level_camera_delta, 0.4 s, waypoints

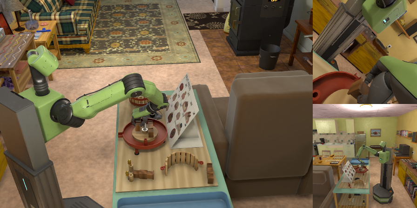R -118 1123 1432, -13 97 23, -99 -13 0, 11, tips 15 29 124, 15 65 125, 7 45 63, -10 43 56. Base. Camera 1292, -1 57 82, 100 1 0

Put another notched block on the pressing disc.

R501531499497495495489t505540480i509457475m500500500r500500500 B500500500
